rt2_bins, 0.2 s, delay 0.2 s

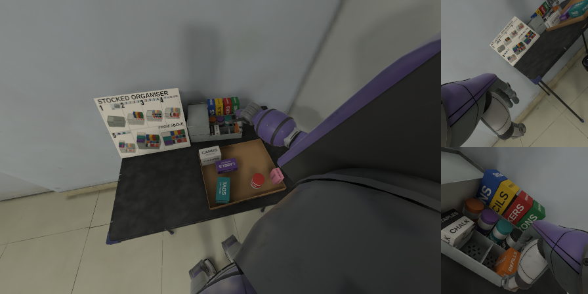R 470 -439 824, 4 -4 -100, 88 -48 5, 37, tips 15 10 124, 15 80 125, 6 45 63, -10 43 55. L 176 455 881, 27 3 -96, -81 54 -21, 40, tips 15 -19 124, 24 -74 125, 6 -75 125, -10 -40 66. Base. Head -35 55. Camera 73 -41 1416, 47 -33 -82, -57 -82 0

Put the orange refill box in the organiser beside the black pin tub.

0 101 131 133 126 131 131 141 128 128 128 128 126 128 128 128 131 128 127 131 128 128 128 128 128 128 149 128 128 128 128 128 128 128 128 128 128 128 128 128 128 128 128 128
